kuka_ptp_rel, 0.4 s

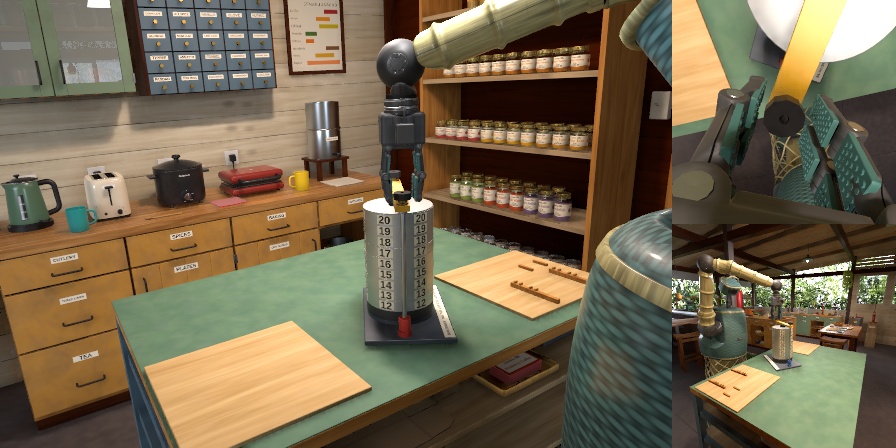R joints 158 9 46 101 -23 -71 73, 594 75 324, 1 0 -100, -40 -92 -1, 41. Torso joints 538. Camera -212 561 529, 88 -38 -27, -41 -91 -6

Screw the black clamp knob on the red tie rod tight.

PTP_REL {A1 -7.45, A2 5.66, A3 10.12, A4 -0.16, A5 -10.14, A6 -4.88, A7 -35.05}
SET_torso({t1 -0.8})
